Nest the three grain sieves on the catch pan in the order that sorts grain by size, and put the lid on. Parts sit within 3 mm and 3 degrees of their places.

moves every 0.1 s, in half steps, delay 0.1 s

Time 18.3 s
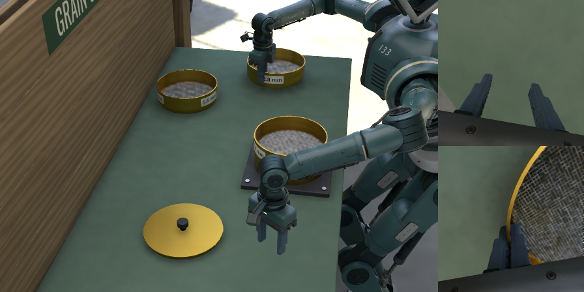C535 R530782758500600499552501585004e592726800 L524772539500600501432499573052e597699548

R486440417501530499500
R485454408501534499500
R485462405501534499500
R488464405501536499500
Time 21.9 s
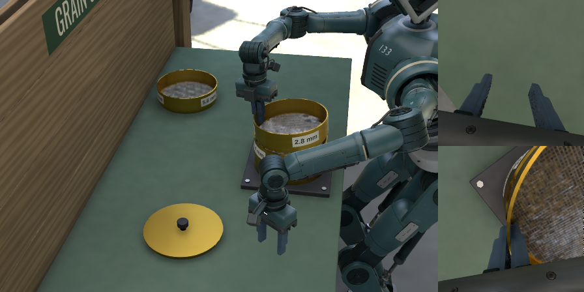C535 R523760654509599495585490449004e551713724 L524772538499600501432499573052e597699548

R501498499505500509500
R503498500504500507500
R503496500503500506500
R503496497
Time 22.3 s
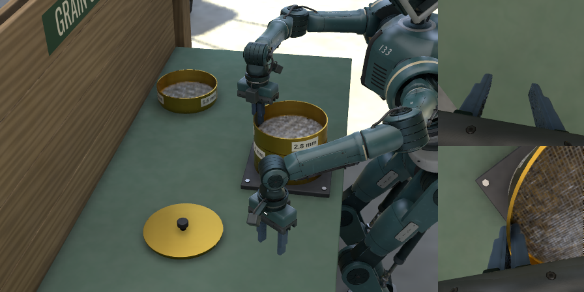C535 R522760654502600499586498448004e551711724 L524772538499600501432499573052e597699548

hold
R501498499500500497500
hold
R503496500
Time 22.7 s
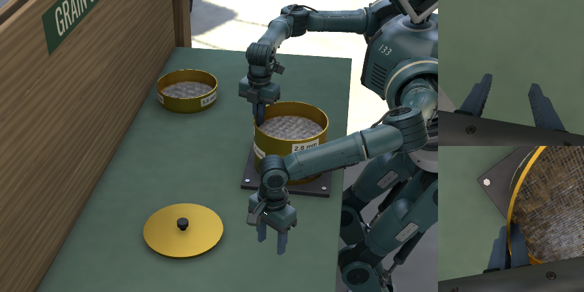C535 R523760654500600500586500448004e551711723 L524772538499600501432499573052e597699548

hold
hold
hold
R500500500500500500521
hold
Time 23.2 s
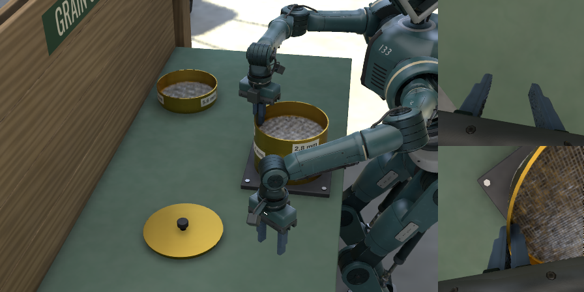C535 R523760654500600501586501448004e551711723 L524772538499600501432499573052e597699548

hold
hold
hold
hold
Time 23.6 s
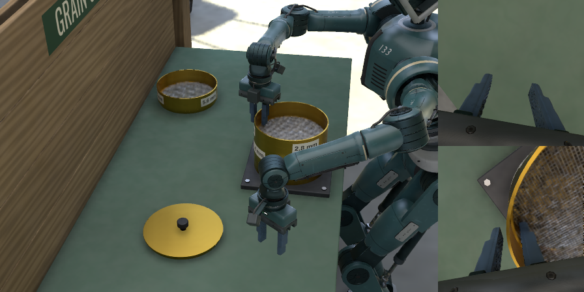C535 R523760654499600501586501448025e551711723 L524772538499600501432499573052e597699548

R500494500
R500464500
R498430504500500500504
R489420524
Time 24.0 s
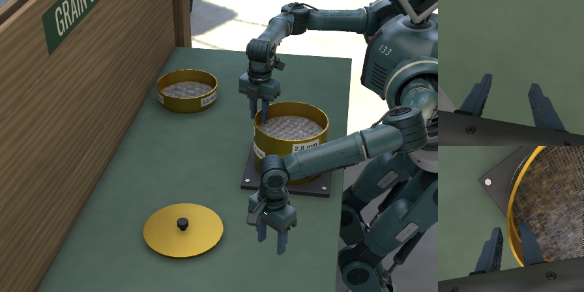C535 R523755654500600501586501448025e551709723 L524772538499600501432499573052e597699548

R479428547
R467460572
R460492584
R457514592
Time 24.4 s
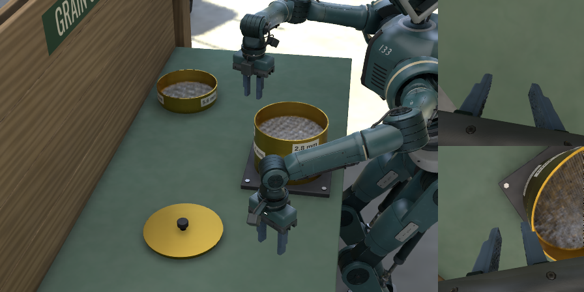C535 R517743665499600501586501448029e552702728 L524772538499600501432499573052e597699548

R459522591
R459528591500500500500
R459532588
R459538588
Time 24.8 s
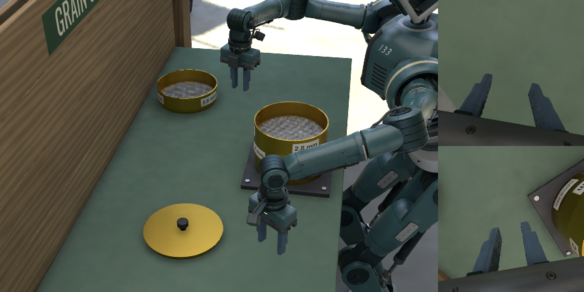C535 R508748685500600501586500448029e552705742 L524772538499600501432499573052e597699548

R460538586
R460540586
R460538586
R459538585
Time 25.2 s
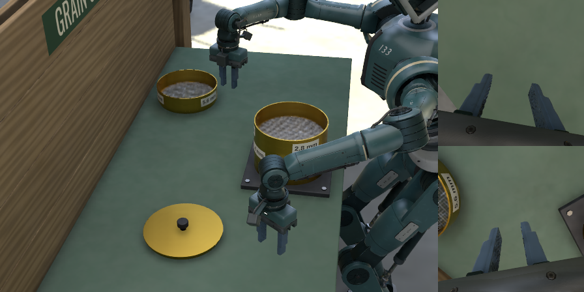C535 R500756703500600500586500448029e554710753 L524772538499600501432499573052e597699548

R459538585
R462538585
R463538584
R467532572
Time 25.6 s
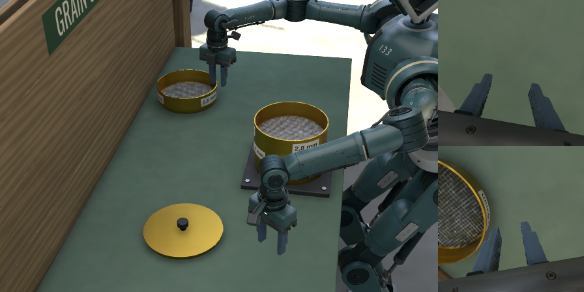C535 R491765721500600500586500448029e555714759 L524772538499600501432499573052e597699548

R476526553
R486514529
hold
hold
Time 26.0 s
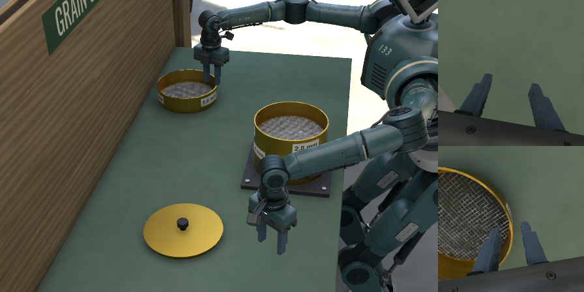C535 R487769731500600500586500448029e555717760 L524772538499600501432499573052e597699548

hold
R497540500
R497580500
R500588500
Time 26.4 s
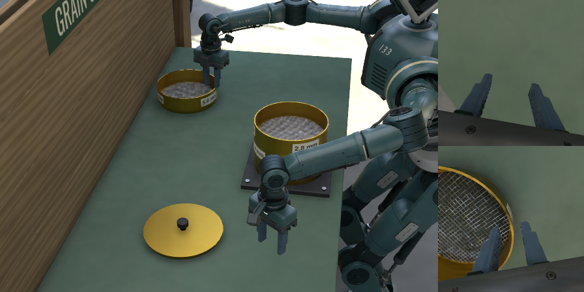C535 R486774731500600500586500448029e555718760 L524772538499600501432499573052e597699548

R500566500
R500536500
hold
hold
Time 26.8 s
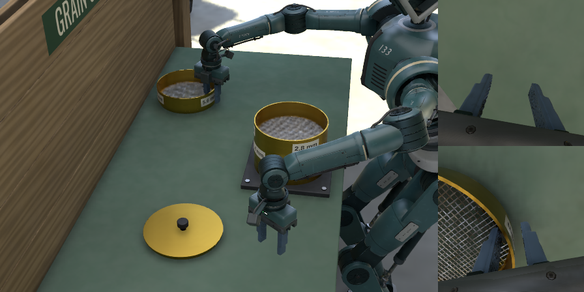C535 R486786730500600500586500448029e555725759 L524772538499600501432499573052e597699548

R500498500500500500472
hold
hold
hold
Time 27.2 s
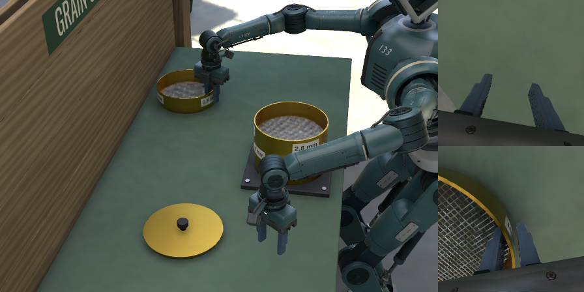C535 R486786731500600500586500448014e555725759 L524772538499600501432499573052e597699548

hold
hold
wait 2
R500476500
R502452496
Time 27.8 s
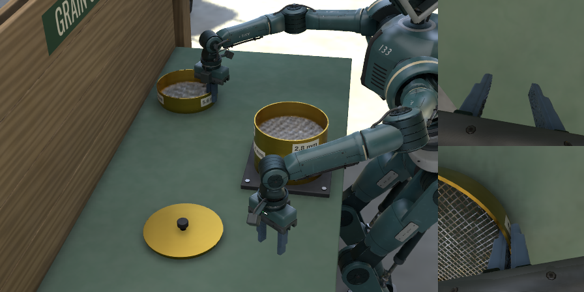C535 R486786730500600500586500449004e555725759 L524772538499600501432499573052e597699548

R515428478500496503500
R537418457501488504500
R551424441501484504500
R557436433501482501500
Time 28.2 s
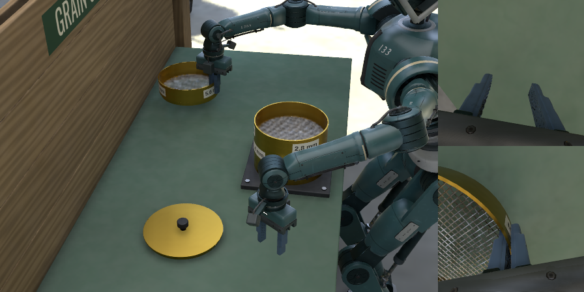C535 R490774726501600500588499452004e556719762 L524772538500600501432499573052e597699548

R562442428501482501500
R563440427500482503500
R563442427500482503500
R562442426500480503500
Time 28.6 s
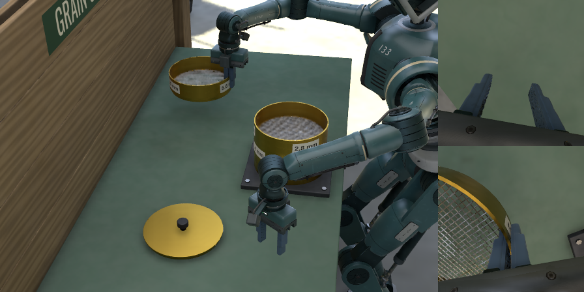C535 R503761712500600500593500463004e557714763 L524772538500600501432499573052e597699548

R560442424500480503500
R563440424500480503500
R563444424500480503500
R563450424501480504500
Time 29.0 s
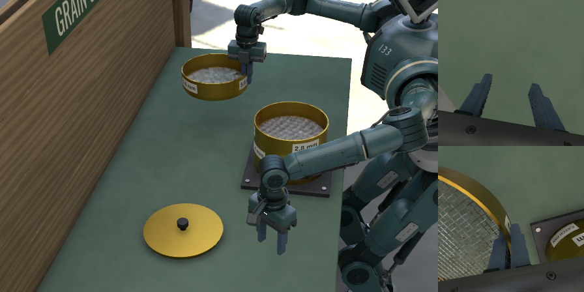C535 R517749696500600500597500477004e556708759 L524772538500600501432499573052e597699548

R565458420501480504500
R566464416500478503500e493466449
R566474416500478503500e499454449
R568480414500478506500e499456441
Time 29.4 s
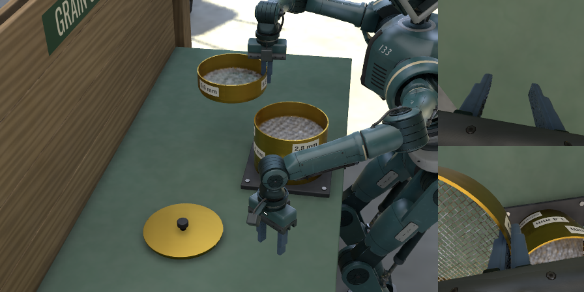C535 R531741680500600500600500492004e554702749 L524772538500600501432499573052e597699548

R569488413500478506500e498472436
R569494413500478506500e498484431
R567496413500478506500e501486425
R565496414500478506500e505486421
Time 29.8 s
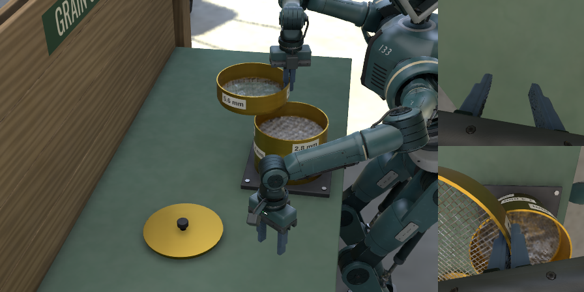C535 R546739662498600500600502508004e553696735 L524772538499600501432499573052e597699548

R555498427500480506500e508488432
R543498441498484504500
R522496465498492504500
R507496488498498504500
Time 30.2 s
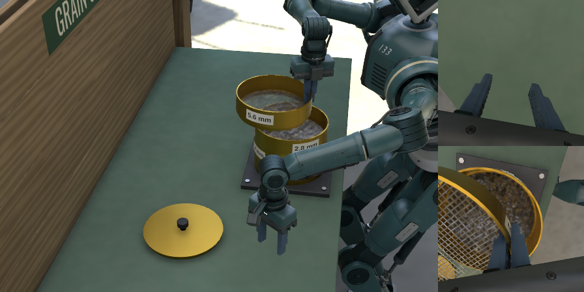C535 R558739646496600500597504523004e555694720 L524772538499600501432499573052e597699548

hold
R499498501498500504500
hold
R504500502500500506500
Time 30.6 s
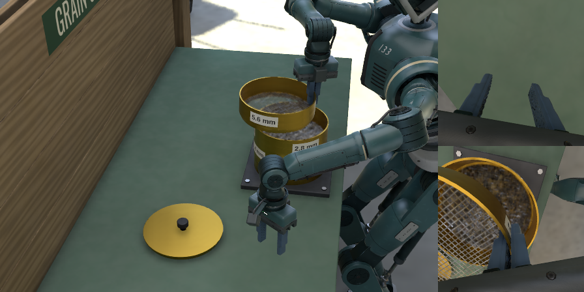C535 R559738644496600500597504524004e555694719 L524772538499600501432499573052e596699548

R529518508497500511500
R555536515497500517500
R552538514
R531528509498500507500
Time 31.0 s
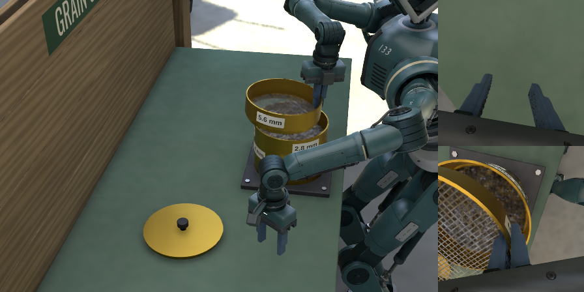C535 R565743646489599498597511524004e555694720 L524772538499600501432499573052e597699548

R517518503499500501500
R514508503500500497500
R508502503502500493500
R500500500503500492500
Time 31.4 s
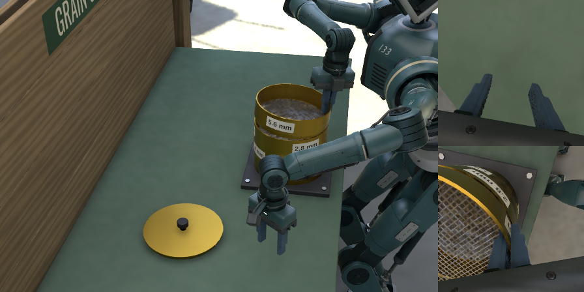C535 R570748648490599498597510524004e554695720 L524772538499600501432499573052e597699548

R497498500503500492500
R496498498502500493500
R496498498500500497500
R497498500500500500500
